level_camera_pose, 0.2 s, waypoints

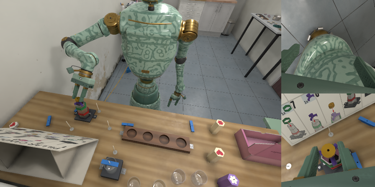R -319 524 457, -31 70 -64, -90 0 43, 38. L 355 1049 843, -25 90 -35, -78 -40 -48, 110. Base. Camera 1522, 2 72 69, 100 -3 0
R420631364469570436410500543038 L589762461475590465422460452110 B500500500

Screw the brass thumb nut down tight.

R420631364473578443410500543038 L589762461475590464422459452110 B500499500
